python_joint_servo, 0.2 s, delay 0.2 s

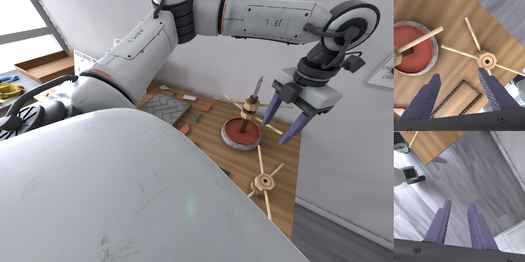R joints 119 42 -94 88 111 -106 -20, 470 -235 363, 0 0 -100, 93 -37 0, 32. L joints 109 31 -101 93 -74 89 41, 478 137 245, 0 1 -100, -33 -95 -1, 72. Torso joints 391. Base. Head 53 49. Camera 117 62 557, 40 53 -75, 80 -61 0
right.servo_j([2.073, 0.735, -1.636, 1.530, 1.940, -1.853, -0.353])
right.gripper.move(0.032)
left.servo_j([1.909, 0.546, -1.756, 1.623, -1.289, 1.558, 0.714])
left.gripper.move(0.072)
torso.move(0.391)
base.move(0.000, 0.000, 0.000)
head.move(0.920, 0.849)

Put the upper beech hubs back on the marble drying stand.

left.servo_j([1.793, 0.435, -1.855, 1.757, -1.407, 1.351, 1.158])
